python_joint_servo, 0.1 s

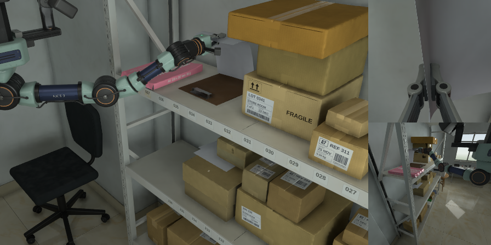R joints 35 80 42 56 -43 45, 747 -368 1500, 100 -1 7, 7 0 -100, 1. Torso joints 333. Base. Camera -367 -1365 1921, 59 65 -48, 74 -68 -1
arm.servo_j([0.616, 1.398, 0.740, 0.979, -0.750, 0.791])
arm.gripper.move(0.001)
torso.move(0.333)
base.move(0.000, 0.000, 0.000)

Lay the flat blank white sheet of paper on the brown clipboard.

arm.servo_j([0.642, 1.259, 0.982, 0.890, -0.859, 0.914])
arm.gripper.move(0.000)
